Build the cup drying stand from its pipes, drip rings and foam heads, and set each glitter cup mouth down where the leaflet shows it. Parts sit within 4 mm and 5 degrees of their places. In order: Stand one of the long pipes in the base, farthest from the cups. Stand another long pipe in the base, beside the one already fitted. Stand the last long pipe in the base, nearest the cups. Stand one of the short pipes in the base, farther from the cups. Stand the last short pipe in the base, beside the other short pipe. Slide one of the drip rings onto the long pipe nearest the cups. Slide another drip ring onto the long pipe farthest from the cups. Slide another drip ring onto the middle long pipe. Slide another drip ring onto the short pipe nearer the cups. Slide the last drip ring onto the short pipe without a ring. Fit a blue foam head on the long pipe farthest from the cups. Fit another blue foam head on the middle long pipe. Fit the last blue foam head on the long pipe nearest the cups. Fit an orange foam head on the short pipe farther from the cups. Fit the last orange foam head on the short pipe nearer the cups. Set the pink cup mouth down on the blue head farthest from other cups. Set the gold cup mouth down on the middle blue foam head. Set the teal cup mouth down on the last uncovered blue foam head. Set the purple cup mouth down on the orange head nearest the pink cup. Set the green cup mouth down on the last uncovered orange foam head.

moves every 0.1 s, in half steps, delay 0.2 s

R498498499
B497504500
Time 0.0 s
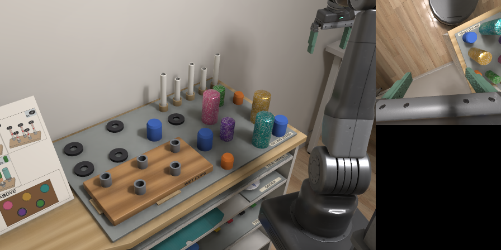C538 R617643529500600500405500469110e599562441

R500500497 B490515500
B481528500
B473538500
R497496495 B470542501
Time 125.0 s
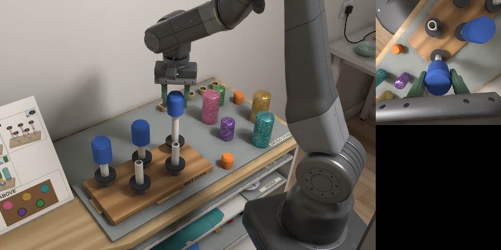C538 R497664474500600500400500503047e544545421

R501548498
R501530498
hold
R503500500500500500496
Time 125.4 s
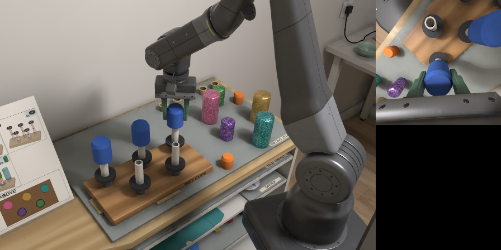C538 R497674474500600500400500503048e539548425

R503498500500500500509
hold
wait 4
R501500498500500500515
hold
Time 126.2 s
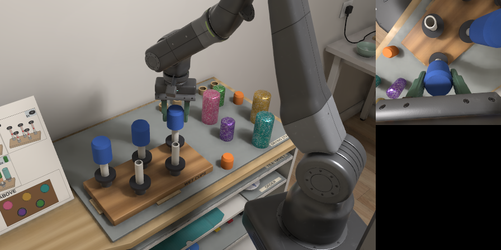C538 R497674474500600500400500503049e539548425

hold
R503498500
R503486500
R503468500
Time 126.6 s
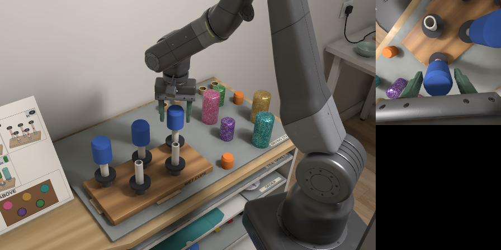C538 R497675474500600500400500503064e538549425

R504450501
R509434505
R519438521
R532458540
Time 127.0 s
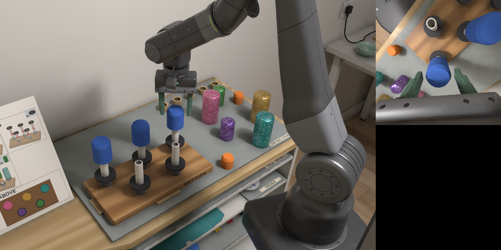C538 R498665474500600500400500503064e544545422

R547484560500500500488
R558500574
R566514580
R567522582
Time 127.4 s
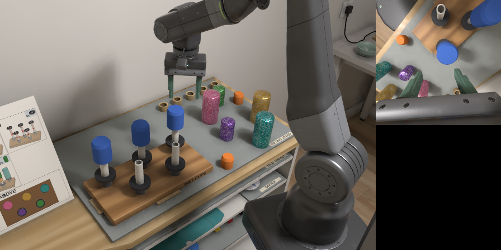C538 R507660486500600500400500503064e548545426

R565528582
R565528582
R564530579
R564530579
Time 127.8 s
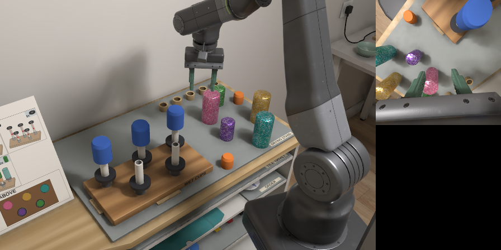C538 R521666504500600499400500503052e550549438

R564530579
R566528580
R564528579
R564530579
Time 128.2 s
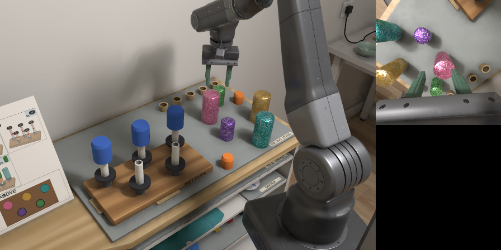C538 R534672522500600499400500503052e552556452

R563536578
R561542577
R555548572
R548552561
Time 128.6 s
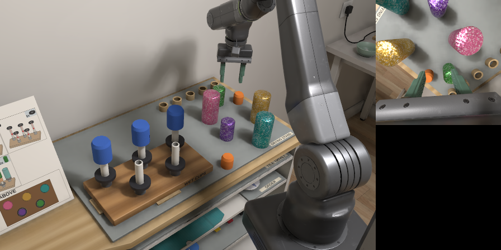C538 R548680539500600499400500503052e556565466

R535554545
R521550525
R508536509
R503516500
